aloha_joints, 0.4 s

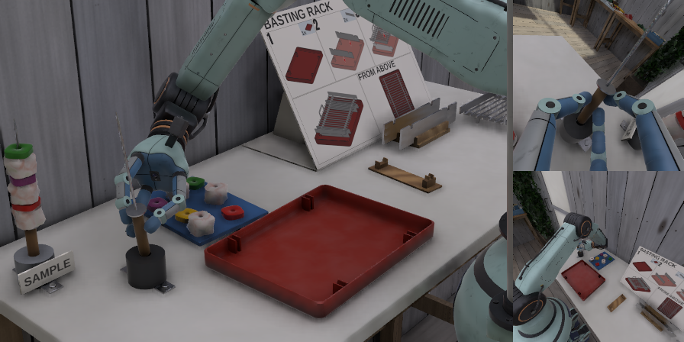R joints -12 52 84 62 81 -53, 425 326 95, -47 80 -38, 87 50 -1, 17, tips 0 -19 147, 14 8 146, -13 8 146. Torso joints 287. Base. Camera -360 940 618, 61 -67 -41, -74 -67 -1
[-0.217, 0.906, 1.469, 1.075, 1.418, -0.932, 0.12, 0.000, -0.019, 0.147, 0.014, 0.008, 0.146, -0.013, 0.008, 0.146, 0.287, 0.000, 0.000, 0.000]

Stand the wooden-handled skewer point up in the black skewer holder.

[-0.191, 0.988, 1.419, 1.133, 1.519, -0.976, 0.02, 0.000, -0.012, 0.144, 0.013, 0.004, 0.145, -0.011, 0.004, 0.145, 0.287, 0.000, 0.000, 0.000]
